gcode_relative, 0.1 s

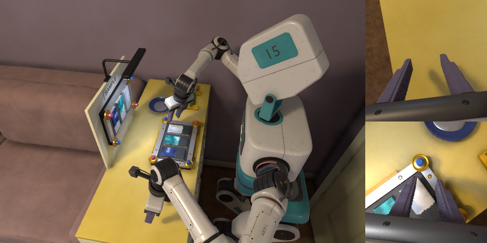R 462 -150 76, 25 -21 -94, -67 -74 -1, 37. L 428 334 82, 24 1 -97, 3 -100 0, 56. Base. Camera 241 694 884, 15 -71 -69, -98 -20 0

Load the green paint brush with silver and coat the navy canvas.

T1 G91 G1 X-4.7 Y-24.1 Z0.0 A-1.4 B-1.4 C-4.4 S37.5
